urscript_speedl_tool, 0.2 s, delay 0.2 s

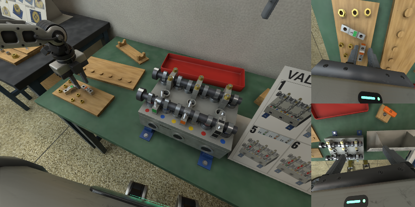R 279 112 296, 0 100 0, 97 0 -25, 110. L -310 418 418, 0 100 0, 56 0 83, 28. Base. Head 14 53. Camera 470, 0 80 60, 100 0 0

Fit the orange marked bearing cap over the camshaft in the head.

speedl(in_tool([0.000, 0.000, 0.000, 0.00, 0.00, 0.00]), a=5) # right
rq_move(0) # right
speedl(in_tool([0.000, -0.001, 0.015, 0.00, 0.00, 0.00]), a=5) # left
rq_move(189) # left
set_base([0.000, 0.000, 0.00])
set_head([0.00, 0.00])
